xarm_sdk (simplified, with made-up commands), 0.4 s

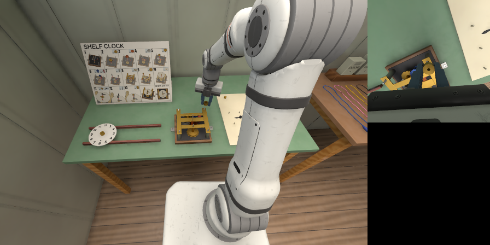R 510 44 113, 0 0 -100, -29 -96 0, 23. Camera -2 151 625, 60 0 -80, 0 -100 0
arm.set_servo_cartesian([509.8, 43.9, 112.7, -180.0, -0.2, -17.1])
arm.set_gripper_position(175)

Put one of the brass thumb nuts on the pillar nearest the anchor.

arm.set_servo_cartesian([505.9, 48.8, 103.1, -180.1, 0.1, 12.7])
arm.set_gripper_position(2)
